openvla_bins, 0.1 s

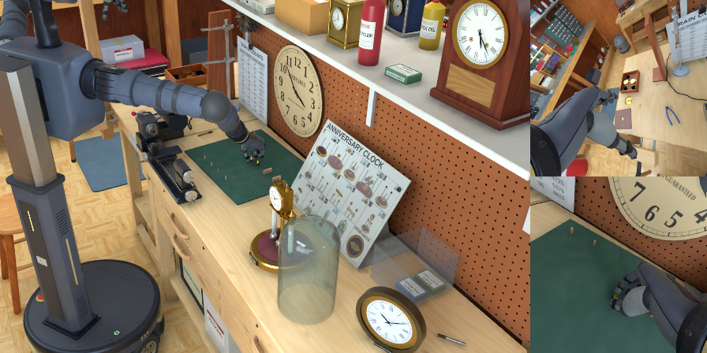R -51 -69 2121, -9 75 66, 88 -26 41, 2, tips 15 34 125, 16 58 125, 7 43 74, -10 40 66, -22 39 60. L -586 -637 2200, 0 84 54, -48 47 -74, 96, tips 15 12 123, 21 -106 124, 4 -106 125, -13 -107 122, -28 -104 102. Base. Camera 1111, 0 -84 -54

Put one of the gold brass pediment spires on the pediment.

128 127 127 128 128 128 1 128 129 128 128 127 127 128 128 128 128 128 128 128 128 128 128 128 128 128 128 128 255 128 128 128 128 128 128 128 128 128 128 128 128 128 128 128 128 128 128
